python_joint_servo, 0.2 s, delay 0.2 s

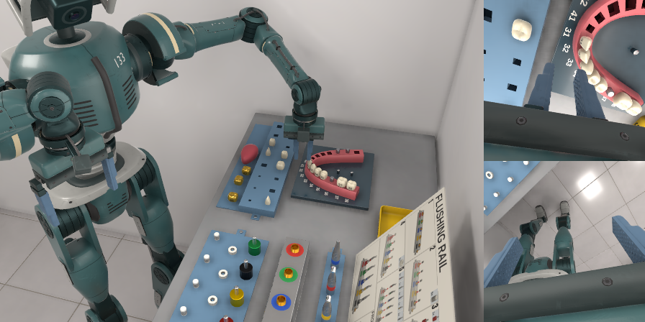R joints 126 54 -100 118 -62 98 -116, 358 -213 371, 0 0 -100, 0 -100 0, 110. L joints 62 83 -80 105 81 -74 -33, 377 439 97, 1 0 -100, 84 55 1, 25. Torso joints 501. Base. Camera 982 -467 923, -54 58 -62, 74 67 -3
right.servo_j([2.202, 0.950, -1.743, 2.058, -1.088, 1.706, -2.033])
right.gripper.move(0.110)
left.servo_j([1.091, 1.444, -1.403, 1.837, 1.420, -1.283, -0.582])
left.gripper.move(0.025)
torso.move(0.501)
base.move(0.000, 0.000, 0.000)

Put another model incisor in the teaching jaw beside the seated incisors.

left.servo_j([1.083, 1.256, -1.382, 2.012, 1.317, -1.381, -0.315])
